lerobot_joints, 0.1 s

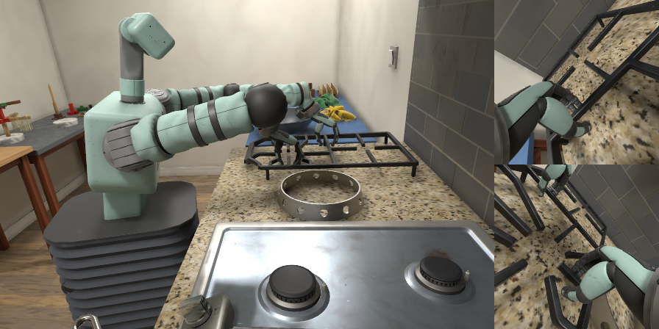R joints 109 43 -88 114 -150 107 -102, 494 -39 153, 0 0 -100, 96 -27 0, 28, tips 13 19 104, 17 59 105, 4 60 105. L joints 90 43 -65 76 85 -76 61, 671 93 151, 0 0 -100, -96 27 0, 28, tips 12 -20 104, 18 -60 105, 4 -60 105. Torso joints 197. Base. Camera 245 -961 547, 12 92 -38, 98 -16 -7
{"right_j1.pos": 109.4, "right_j2.pos": 42.7, "right_j3.pos": -87.9, "right_j4.pos": 113.9, "right_j5.pos": -149.9, "right_j6.pos": 107.3, "right_j7.pos": -101.7, "right_grip.pos": 35, "right_thumb_x.pos": 13.1, "right_thumb_y.pos": 19.0, "right_thumb_z.pos": 104.1, "right_index_x.pos": 17.5, "right_index_y.pos": 59.4, "right_index_z.pos": 105.0, "right_middle_x.pos": 3.6, "right_middle_y.pos": 59.6, "right_middle_z.pos": 105.0, "left_j1.pos": 89.7, "left_j2.pos": 42.8, "left_j3.pos": -65.0, "left_j4.pos": 75.6, "left_j5.pos": 84.6, "left_j6.pos": -76.0, "left_j7.pos": 61.2, "left_grip.pos": 34, "left_thumb_x.pos": 12.2, "left_thumb_y.pos": -19.6, "left_thumb_z.pos": 104.2, "left_index_x.pos": 17.7, "left_index_y.pos": -59.8, "left_index_z.pos": 105.3, "left_middle_x.pos": 3.5, "left_middle_y.pos": -59.9, "left_middle_z.pos": 105.4, "t1.pos": 196.7, "forward.pos": 0.0, "left.pos": 0.0, "turn_left.pos": 0.0}

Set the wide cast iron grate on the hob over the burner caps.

{"right_j1.pos": 109.8, "right_j2.pos": 42.4, "right_j3.pos": -89.8, "right_j4.pos": 113.8, "right_j5.pos": -149.4, "right_j6.pos": 105.3, "right_j7.pos": -99.7, "right_grip.pos": 35, "right_thumb_x.pos": 13.2, "right_thumb_y.pos": 18.8, "right_thumb_z.pos": 104.2, "right_index_x.pos": 17.4, "right_index_y.pos": 59.0, "right_index_z.pos": 105.1, "right_middle_x.pos": 3.5, "right_middle_y.pos": 60.0, "right_middle_z.pos": 104.7, "left_j1.pos": 89.0, "left_j2.pos": 42.7, "left_j3.pos": -65.2, "left_j4.pos": 75.8, "left_j5.pos": 83.7, "left_j6.pos": -75.2, "left_j7.pos": 61.3, "left_grip.pos": 35, "left_thumb_x.pos": 12.3, "left_thumb_y.pos": -19.3, "left_thumb_z.pos": 104.2, "left_index_x.pos": 17.7, "left_index_y.pos": -60.0, "left_index_z.pos": 105.3, "left_middle_x.pos": 3.6, "left_middle_y.pos": -60.0, "left_middle_z.pos": 105.5, "t1.pos": 197.3, "forward.pos": -0.1, "left.pos": -0.1, "turn_left.pos": 0.0}
